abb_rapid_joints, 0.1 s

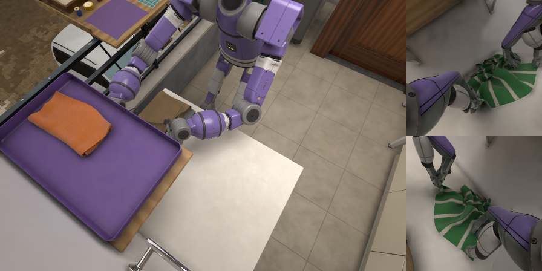R joints 78 24 -43 58 52 -56 -11, 678 -166 823, 1 -1 -100, 88 47 1, 30, tips 15 24 125, 21 69 125, 4 70 125, -13 70 122. L joints 70 11 -44 76 12 -60 34, 661 17 847, 20 -6 -98, -96 17 -20, 0, tips 14 -45 125, 22 -49 125, 2 -49 126, -13 -47 122. Torso joints 425. Base. Camera 760 331 1739, -33 -23 -92, -55 83 -1
T_ROB_R: MoveAbsJ [78.3,23.7,-42.9,58.5,51.8,-55.9,-10.9], vmax, fine, tool0;
T_ROB_R: g_MoveTo 30.1;
T_ROB_R: Set_thumb [15.0,24.4,124.5];
T_ROB_R: Set_index [20.8,69.4,125.4];
T_ROB_R: Set_middle [3.8,69.6,125.3];
T_ROB_R: Set_ring [-12.9,69.5,121.9];
T_ROB_L: MoveAbsJ [69.6,10.5,-43.9,76.4,11.7,-59.9,33.6], vmax, fine, tool0;
T_ROB_L: g_MoveTo 0.0;
T_ROB_L: Set_thumb [14.0,-44.9,124.7];
T_ROB_L: Set_index [22.5,-48.7,125.2];
T_ROB_L: Set_middle [2.5,-48.9,126.4];
T_ROB_L: Set_ring [-12.5,-47.3,121.8];
Set_torso [425.4];
Set_base [0.0,0.0,0.0];

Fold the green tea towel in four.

T_ROB_R: MoveAbsJ [77.6,24.1,-43.1,59.3,51.5,-55.4,-11.1], vmax, fine, tool0;
T_ROB_R: g_MoveTo 30.3;
T_ROB_R: Set_thumb [15.1,24.6,124.3];
T_ROB_R: Set_index [20.7,68.8,125.8];
T_ROB_R: Set_middle [3.8,69.8,125.3];
T_ROB_R: Set_ring [-12.9,69.6,121.9];
T_ROB_L: Set_thumb [17.1,-65.7,116.2];
T_ROB_L: Set_index [20.1,-36.3,120.3];
T_ROB_L: Set_middle [4.4,-40.6,122.1];
T_ROB_L: Set_ring [-12.5,-48.0,121.8];
